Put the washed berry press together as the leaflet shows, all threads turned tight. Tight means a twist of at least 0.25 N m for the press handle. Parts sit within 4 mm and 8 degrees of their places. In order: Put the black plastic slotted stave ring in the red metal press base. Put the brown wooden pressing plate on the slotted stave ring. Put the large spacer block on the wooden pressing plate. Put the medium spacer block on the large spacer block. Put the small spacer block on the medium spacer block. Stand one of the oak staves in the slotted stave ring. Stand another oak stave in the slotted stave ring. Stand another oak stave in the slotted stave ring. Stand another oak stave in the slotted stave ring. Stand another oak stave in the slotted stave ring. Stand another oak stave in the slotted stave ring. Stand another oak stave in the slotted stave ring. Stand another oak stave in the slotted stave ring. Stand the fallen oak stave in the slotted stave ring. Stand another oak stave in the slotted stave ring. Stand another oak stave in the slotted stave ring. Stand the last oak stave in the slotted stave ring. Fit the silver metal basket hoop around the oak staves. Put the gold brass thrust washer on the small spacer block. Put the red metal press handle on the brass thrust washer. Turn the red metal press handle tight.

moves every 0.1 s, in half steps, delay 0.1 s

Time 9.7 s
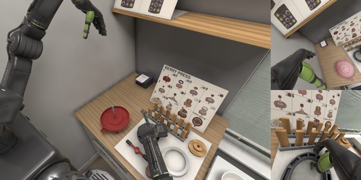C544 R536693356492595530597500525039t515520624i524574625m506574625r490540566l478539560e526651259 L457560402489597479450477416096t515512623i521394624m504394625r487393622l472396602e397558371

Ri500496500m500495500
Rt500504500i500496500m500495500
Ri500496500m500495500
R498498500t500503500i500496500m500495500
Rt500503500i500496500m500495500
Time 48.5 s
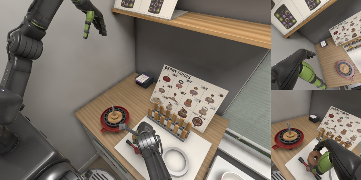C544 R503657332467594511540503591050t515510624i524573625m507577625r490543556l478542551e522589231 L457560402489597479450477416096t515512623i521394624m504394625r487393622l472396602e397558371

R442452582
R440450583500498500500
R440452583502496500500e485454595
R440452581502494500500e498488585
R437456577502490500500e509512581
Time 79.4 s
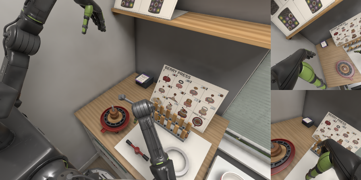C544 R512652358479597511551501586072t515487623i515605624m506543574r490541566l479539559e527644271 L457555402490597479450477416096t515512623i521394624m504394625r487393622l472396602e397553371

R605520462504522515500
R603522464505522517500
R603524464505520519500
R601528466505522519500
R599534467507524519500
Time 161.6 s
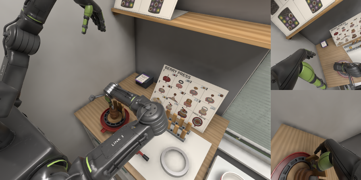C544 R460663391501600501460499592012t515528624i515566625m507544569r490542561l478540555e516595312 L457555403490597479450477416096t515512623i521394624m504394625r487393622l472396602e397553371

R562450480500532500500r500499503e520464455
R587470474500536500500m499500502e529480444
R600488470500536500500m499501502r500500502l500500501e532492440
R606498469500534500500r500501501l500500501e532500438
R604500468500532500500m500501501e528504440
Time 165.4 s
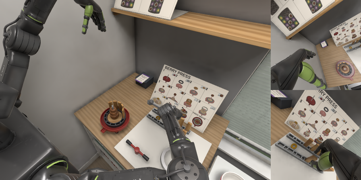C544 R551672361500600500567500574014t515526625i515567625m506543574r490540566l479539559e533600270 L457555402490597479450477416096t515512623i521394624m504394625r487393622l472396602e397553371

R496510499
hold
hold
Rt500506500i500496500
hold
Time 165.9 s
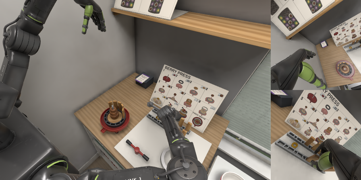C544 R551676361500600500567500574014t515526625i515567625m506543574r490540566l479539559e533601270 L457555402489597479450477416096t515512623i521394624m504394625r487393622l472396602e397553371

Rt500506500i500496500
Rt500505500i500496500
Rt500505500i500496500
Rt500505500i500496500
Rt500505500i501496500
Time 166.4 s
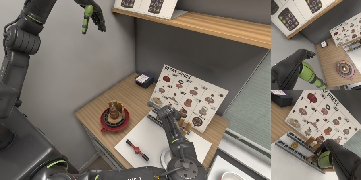C544 R551676361500600500567500574001t515536625i515561625m506543574r490540566l479539559e533601270 L457555402490597479450477416096t515512623i521394624m504394625r487393622l472396602e397553371

Rt500505500i501495500
Rt500504499i500496499
Rt501508497i501492497m500500497r500500498l500501498
Rt501512495i502489496r500500497l501500497
Rm500500497r500500497l501501497
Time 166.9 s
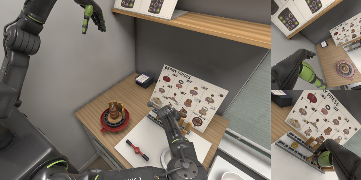C544 R551676361500600500567500574000t515538625i516559625m506544573r490541564l478539558e533601270 L457555402489597479450477416096t515512623i521394624m504394625r487393622l472396602e397553371

Rt501513496i502488496m500500497r500500497l501501497
Rm500500497r500500497
Rm500500497r500500497l500500498
R496492499
R496462499500496498500m500500497r500501497l500500498
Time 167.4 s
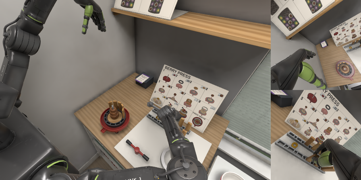C544 R551675361500600500567500574000t515539625i516559625m506544568r490540560l479540554e533601270 L457555402489597479450477416096t515512623i521394624m504394625r487393622l472396602e397553371

R494430501500492498500
R472416510500480500500t502512496m500500497l500501498
R448418520498468498500m500500497r499501498e494468499
R429420527498462498500e493466507
R418424529500462498500e492468513
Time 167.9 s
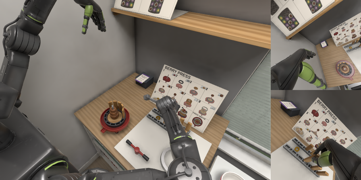C544 R544658364502600500552499585000t515539625i516559625m506544564r490542557l478541551e533595268 L457555402489597479450477416096t515512623i521394624m504394625r487393622l472396602e397553371

R412430528500462500500m500501499r500501499l500501500e491472517
R408436528500460500500e491474521
R405438525500460500500e490474525
R403442525500462500500
R403448523502462500500
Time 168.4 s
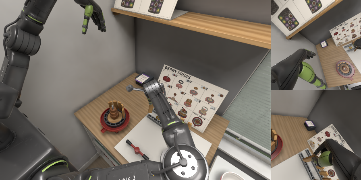C544 R520640372502600501518499598000t515539625i516559625m506545563r490543556l478542551e530587272 L457555402489597479450477416096t515512623i521394624m504394625r487393622l472396602e397553371

R403452523502462500500
R403456521500462500500
R405460521500462500500e485482542
R406466519500460502500e482484546
R406470517502460502500
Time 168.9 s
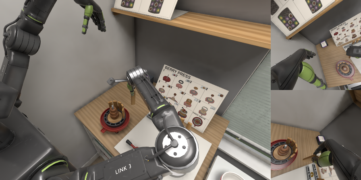C544 R495628378502600503482498598000t515539625i516559625m506545563r490543556l478542551e527583281 L457555402489597479450477416096t515512623i521394624m504394625r487393622l472396602e397553371

R408480516500462502500
R411484514500462500500
R413492512500462502500
R417498513502462502500e480508551
R421510512500462502500
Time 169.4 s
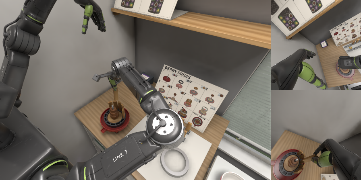C544 R471625382500600503448498586000t515539625i516559625m506545563r490543556l478542551e522582295 L457555402490597479450477416096t515512623i521394624m504394625r487393622l472396602e397553371

R426520508500462502500
R434540506500462502500
R444556505500462502500
R463572504500470502500e492550537
R482584501500480500500e498552524
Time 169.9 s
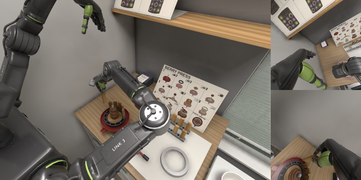C544 R454635385498600502422497562000t515539625i516559625m506545563r490543556l478542551e517590308 L457555403490597479450477416096t515512623i521394624m504394625r487393622l472396602e397553371

R492582499502488500500e502548514
R497572495
R499558496
R498548498500502500500
R498526498
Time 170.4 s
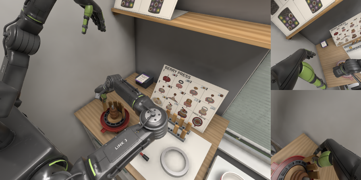C544 R452653385497600502417497556000t515539625i516559625m506545563r490543556l478542551e518601312 L457555403490597479450477416096t515512623i521394624m504394625r487393622l472396602e397553371

hold
R500498498
hold
R498498498
Rt503512496
R498498498
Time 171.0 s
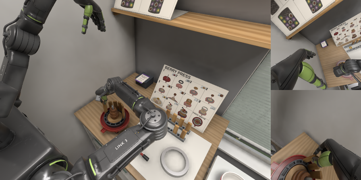C544 R453657385497600502418497557000t515539625i516559625m506545563r490543556l478542551e518603312 L457555403490597479450477416096t515512623i521394624m504394625r487393622l472396602e397553371

hold
hold
hold
hold
hold
R503502496505502497500
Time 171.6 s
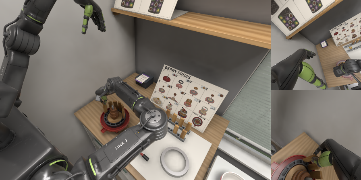C544 R452657385498600502418497557000t516539625i516558625m506545563r490543556l478542551e518603312 L457555403490597479450477416096t515512623i521394624m504394625r487393622l472396602e397553371

R505504495511504496500
R505506495513506494500
R505506495511504494500e506486489
R503502496507502497500
hold
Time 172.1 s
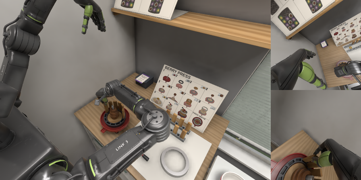C544 R454659385502600510419496559000t517539625i516558625m506545563r490543556l478542551e519601309 L457555402490597479450477416096t515512623i521394624m504394625r487393622l472396602e397553371

hold
hold
hold
hold
R496496497499494494500
R496494499498488489500
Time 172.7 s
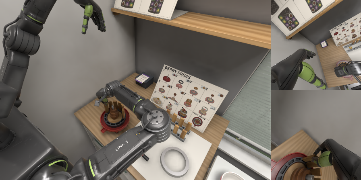C544 R454659385502599510419496559000t517539625i516558625m506545563r490543556l478542551e520600309 L457555402490597479450477416096t515512623i521394624m504394625r487393622l472396602e397553371

R496496501
R498500500
R498504498
R498504498
R498508498
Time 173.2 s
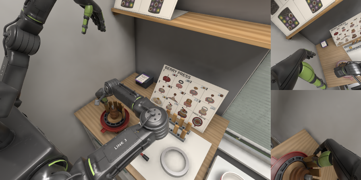C544 R454659385506599510416499555000t517539625i516558625m506545563r490543556l478542551e518600311 L457555403490597479450477416096t515512623i521394624m504394625r487393622l472396602e397553371

R500512498t500512496
R500516498
R500516500
R500518500
R498516498
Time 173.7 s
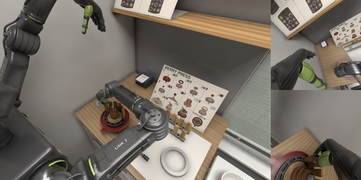C544 R454662385506599510416499555000t516539625i516559625m506545563r490543556l478542551e518602311 L457555403490597479450477416096t515512623i521394624m504394625r487393622l472396602e397553371

R498514498
R498510498
hold
hold
hold
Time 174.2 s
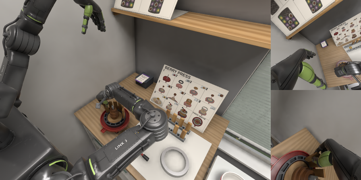C544 R454664385506599510416499555000t516539625i516559625m506545563r490543556l478542551e518603311 L457555402490597479450477416096t515512623i521394624m504394625r487393622l472396602e397553371

R500498500t501509497i501491497
Rt500503499i500497499
Rt500499500i500501500
R498500498t500497500i500503500
Rt500495500i500505500
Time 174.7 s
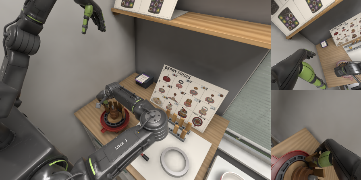C544 R454664385506599510417499555000t516537625i516560626m506545563r490543556l478542551e518603311 L457555403490597479450477416096t515512623i521394624m504394625r487393622l472396602e397553371

Rt500490500i499508500m500498503r500500503l501498503
Rt500493500i499504500m500499504r500499504l500499503
Ri499500500m500499507r500498507l501498505
R498490498t500497500i500501500m500501505r500499504l500499503
R498462498500502500500i500501500m500500503r500501503
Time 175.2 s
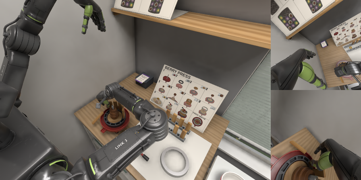C544 R454664385506599510416500555011t516529625i515566626m506543569r490541562l478540556e518603311 L457555403490597479450477416096t515512623i521394624m504394625r487393622l472396602e397553371

R504434501500508500500m500500502r500500502l500500502e499460492
R519426507500520500500m500500502r500500502
R536434514498532500500m500500502
R552450519498536502500m500500502r500500501l501500502
R564462520498538502500m500500502r500499501
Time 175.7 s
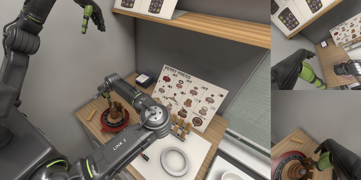C544 R458650387507599508425500566014t515527625i515567626m507544572r490541564l478539558e519594308 L457555402490597479450477416096t515512623i521394624m504394625r487393622l472396602e397553371

R572472518498538502500m500500502
R577478514500538502500r500499501e508480477
R579484511500538502500
R582486509500538502500
R582492505498536502500
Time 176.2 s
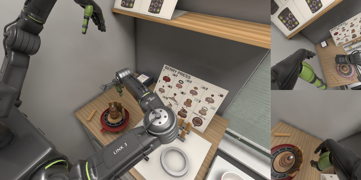C544 R480643392506600504456499590014t515526625i515567626m507543574r490540566l479539560e521588302 L457555403490597479450477416096t515512623i521394624m504394625r487393622l472396602e397553371

R585494504498536502500
R587498500500538502500e507492481
R587500498500538500500
R588502494500538500500
R587506490500538502500
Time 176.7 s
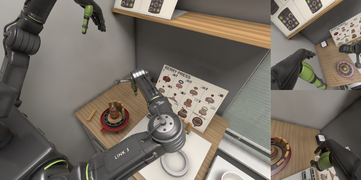C544 R504642392505600501490500599014t515526625i515567626m507543574r490540566l479539560e524587295 L457555402490597479450477416096t515512623i521394624m504394625r487393622l472396602e397553371

R587508488500538502500
R587510486500538502500
R586514484500538502500e506504487
R584518481502536500500e506504489
R582520479502536500500e506508489
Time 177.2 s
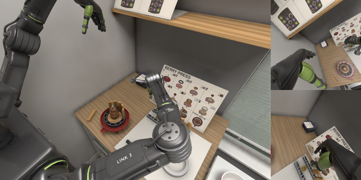C544 R528646388502600499525501597014t515526625i515567626m507543574r490540566l479539560e527588290 L457555402489597479450477416096t515512623i521394624m504394625r487393622l472396602e397553371

R579524476502538502500e507514493
R573530475500538502500e505512497
R567536476500536500500
R552544480502534500500
R537550486502532500500
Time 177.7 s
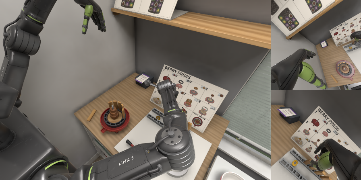C544 R549655382500600500556500583014t515526625i515567626m507543574r490540566l479539560e528591287 L457555402490597479450477416096t515512623i521394624m504394625r487393622l472396602e397553371

R518550491500520500500
R503542496500510500500
R496524499
hold
hold
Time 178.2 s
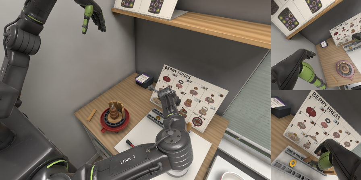C544 R553666381499600500567501574014t515526625i515567626m507543574r490540566l479539560e529596289 L457555402489597479450477416096t515512623i521394624m504394625r487393622l472396602e397553371

hold
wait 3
R502512498500498498500
R504526499
R502534498500498500500e498512512
R498532500e498512512
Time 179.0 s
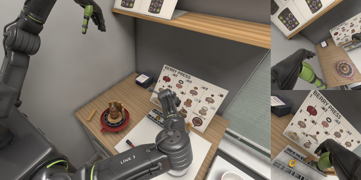C544 R553668381500600500566500575014t515526625i515567626m507543574r490540566l479539560e529598289 L457555402490597479450477416096t515512623i521394624m504394625r487393622l472396602e397553371

R498526500
R496520499
R496510499
hold
hold
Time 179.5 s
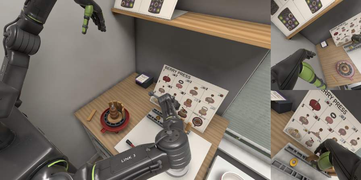C544 R554676381500600500566500575014t515526625i515567626m507543574r490540566l479539560e529600290 L457555402489597479450477416096t515512623i521394624m504394625r487393622l472396602e397553371

Rt500506500i500494500
hold
Rt499506500i500494500
Rt500506500i501494500
Rt500506500i501494500
Rt500506500i501494500
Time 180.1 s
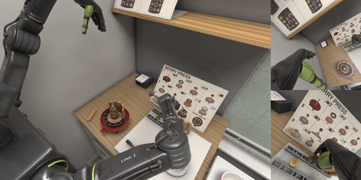C544 R554676381500600500566500575003t515534625i516560626m507543574r490540566l479539560e529600290 L457555402489597479450477416096t515512623i521394624m504394625r487393622l472396602e397553371

Rt500502499i500497499
Rt501506497i501493497m500500499r500500499l500500499
Rt501511496i502489496m500500497r500500497l500500497
Rt501513496i502488496
Rm500500497r500500497l501500497
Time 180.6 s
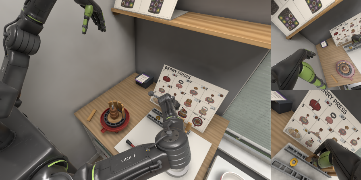C544 R554676381500600500566500575000t515536624i516557626m507543573r490540565l479539558e529600290 L457555402489597479450477416096t515512623i521394624m504394625r487393622l472396602e397553371

Rm500500497r500500497
Rm500500497r500500497l501501498
Rm500500497r500500497l500500498
hold
R496492499m500500497r500501497l500500498
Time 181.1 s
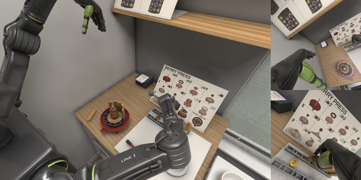C544 R554676381500600500566500575000t515537624i516557626m507544568r490540560l479540555e529600290 L457555402489597479450477416096t515512623i521394624m504394625r487393622l472396602e397553371

R496462499500502498500
R490432498500504498500m500500497l500501498
R462422496504512499500
R434426495506520499500m500501498r499501499l500501499e491452494
R414432496504522499500e485450504
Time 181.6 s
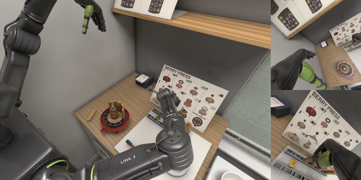C544 R551665381501600502569498572000t515537624i516557626m507544564r490541557l478541552e529595288 L457555402489597479450477416096t515512623i521394624m504394625r487393622l472396602e397553371

R405440497504520499500e482454513
R403446496502520500500t502512496r500502499l500501499e478458521
R401448496502520500500e473458530
R399450496500520500500e468458535
R399452496500522500500e463460543
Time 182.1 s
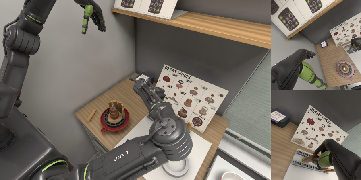C544 R527649380502600506582495558000t515537624i516557626m507545563r490543556l478542551e524582290 L457555402489597479450477416096t515512623i521394624m504394625r487393622l472396602e397553371

R397454497500522500500e456460546
R397454497498522500500
R395456495498522500500
R395458495498522500500
R395462495498522502500
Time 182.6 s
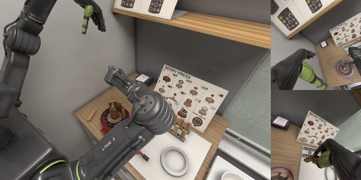C544 R501637379504600506592494540000t515537624i516557626m507545563r490543556l478542551e512571301 L457555402489597479450477417096t515512623i521394624m504394625r487393622l472396602e397553371

R397464496498524502500e431470552
R395468495498524502500e423472550
R393474495497526504500e421482552
R393488495495528503500e422498554
R397502496495528503500e435526562
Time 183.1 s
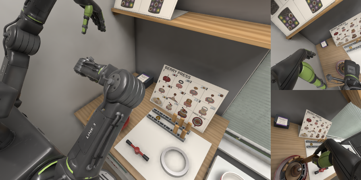C544 R472628378504600503598496518000t515537624i516557626m507545563r490543556l478542551e493564315 L457555403490597479450477416096t515512623i521394624m504394625r487393622l472396602e397553371

R410532495497528506500e454560570
R430560495497528506500e465570563
R460578496497520504500e484574550
R485580495500510502500e502574537
R496574497500504502500e514574527
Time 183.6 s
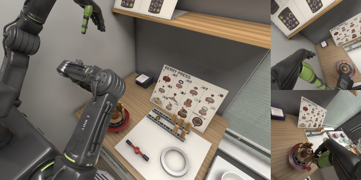C544 R451639378501600499600499494000t515537624i516557626m507545563r490543556l478542551e481577331 L456556403490597479450477416096t515512623i521394624m504394625r487393622l472396602e397553371

R499566496e511564520
R499556496e506546513
R499544496e505538509
R500524498e505526505
hold
